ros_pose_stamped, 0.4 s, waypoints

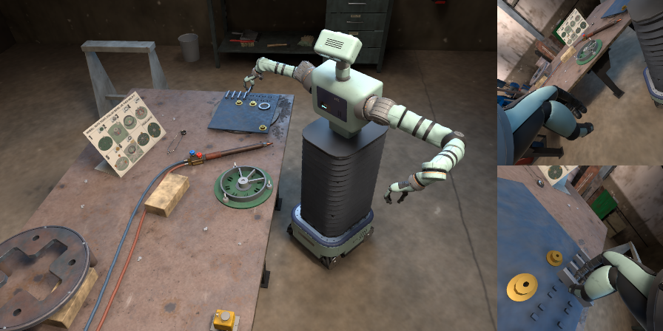R 49 -725 99, 0 0 -100, 65 -76 0, 3, tips 13 31 104, 17 47 105, 3 46 106. L 298 518 243, 0 0 -100, -64 77 0, 19, tips 13 -24 104, 18 -56 106, 3 -55 105. Base. Camera 1301 1000 1361, -42 -61 -67, -79 62 -7
right_pose: {position: {x: 0.0492, y: -0.7250, z: 0.0990}, orientation: {x: 0.939, y: 0.344, z: -0.002, w: 0.000}}
right_gripper: {position: 0.0034}
right_thumb: {thumb_x: 0.0133, thumb_y: 0.0305, thumb_z: 0.1043}
right_index: {index_x: 0.0175, index_y: 0.0471, index_z: 0.1047}
right_middle: {middle_x: 0.0032, middle_y: 0.0460, middle_z: 0.1058}
left_pose: {position: {x: 0.2977, y: 0.5179, z: 0.2433}, orientation: {x: -0.342, y: 0.940, z: 0.002, w: 0.000}}
left_gripper: {position: 0.0186}
left_thumb: {thumb_x: 0.0128, thumb_y: -0.0242, thumb_z: 0.1041}
left_index: {index_x: 0.0179, index_y: -0.0557, index_z: 0.1057}
left_middle: {middle_x: 0.0032, middle_y: -0.0551, middle_z: 0.1048}
base: {forward: 0.0000, left: 0.0000, turn_left: 0.000}

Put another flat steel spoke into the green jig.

right_pose: {position: {x: 0.1283, y: -0.6899, z: 0.1073}, orientation: {x: 0.912, y: 0.410, z: 0.000, w: 0.003}}
right_gripper: {position: 0.0000}
right_thumb: {thumb_x: 0.0123, thumb_y: 0.0380, thumb_z: 0.1022}
right_index: {index_x: 0.0175, index_y: 0.0430, index_z: 0.1037}
right_middle: {middle_x: 0.0032, middle_y: 0.0420, middle_z: 0.1038}
left_pose: {position: {x: 0.2979, y: 0.5182, z: 0.2430}, orientation: {x: -0.342, y: 0.940, z: 0.002, w: 0.000}}
left_gripper: {position: 0.0191}
left_thumb: {thumb_x: 0.0129, thumb_y: -0.0236, thumb_z: 0.1042}
left_index: {index_x: 0.0179, index_y: -0.0558, index_z: 0.1057}
left_middle: {middle_x: 0.0037, middle_y: -0.0553, middle_z: 0.1048}
